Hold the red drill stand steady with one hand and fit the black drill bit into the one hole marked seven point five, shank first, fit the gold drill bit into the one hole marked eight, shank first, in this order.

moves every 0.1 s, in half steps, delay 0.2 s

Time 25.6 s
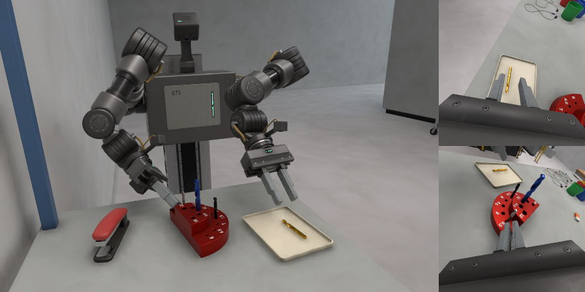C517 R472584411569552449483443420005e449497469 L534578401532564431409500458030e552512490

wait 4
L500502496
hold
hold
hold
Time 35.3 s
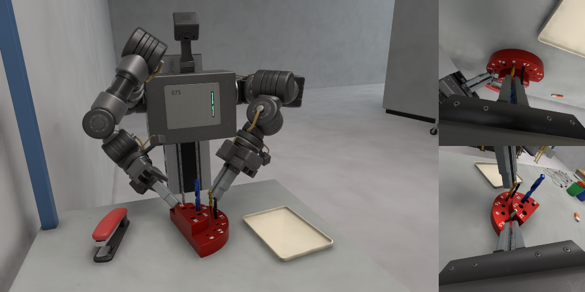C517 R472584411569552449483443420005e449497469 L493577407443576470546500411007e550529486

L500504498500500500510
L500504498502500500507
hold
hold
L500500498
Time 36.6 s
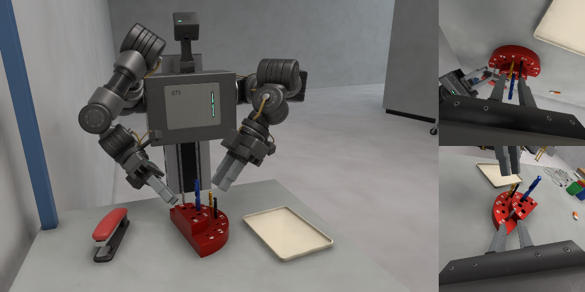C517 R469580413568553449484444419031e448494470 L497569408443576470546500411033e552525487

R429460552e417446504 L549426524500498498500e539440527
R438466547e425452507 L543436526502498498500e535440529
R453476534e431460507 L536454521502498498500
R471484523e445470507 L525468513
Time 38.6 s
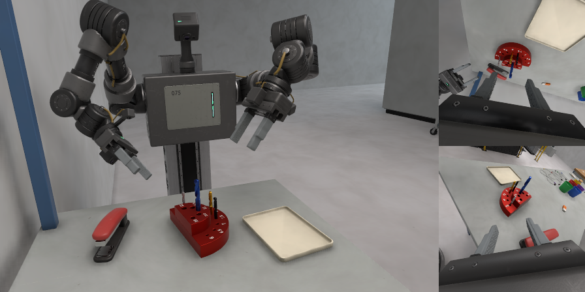C517 R450570427568553449483444419060e423478472 L510549415445578470548500412060e562509495

done
